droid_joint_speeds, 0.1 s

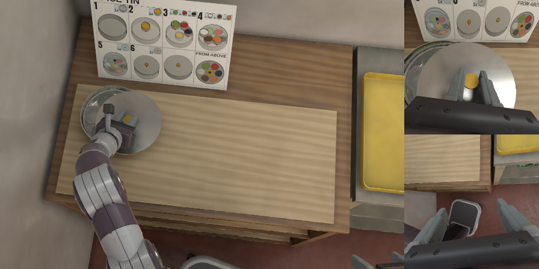R joints 39 -2 1 139 37 47 92, 311 -264 279, 30 31 -90, 41 -90 -18, 94. L joints 47 23 43 88 106 32 36, 474 461 127, 71 1 -70, 2 -100 0, 27. Torso joints 713. Base. Camera 126 115 1423, 28 9 -96, 35 -94 1

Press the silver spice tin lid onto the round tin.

[0.00, 0.00, 0.00, 0.00, 0.00, 0.00, 0.00, 0.00, 0.08, 0.14, -0.08, -0.09, -0.03, 0.00, 0.15, 0.82, 0.000, 0.000, 0.000, 0.00]
